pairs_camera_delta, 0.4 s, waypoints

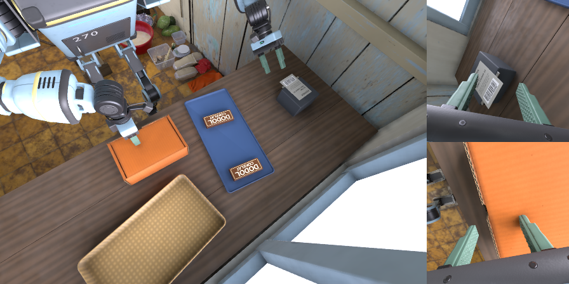R -283 -30 735, -7 40 91, 53 79 -31, 66. L 243 -295 836, 41 86 31, -60 0 80, 62. Base. Camera 764, 7 -40 -91

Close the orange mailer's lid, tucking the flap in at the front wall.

R: position x=-1 y=+2 z=+6 rotation rx=+0.0 ry=-0.2 rz=+0.1 grip=-1 | L: position x=+63 y=-39 z=+23 rotation rx=+8.4 ry=+9.9 rz=+2.9 | base forward=+0 left=+0 turn_left=+0.0
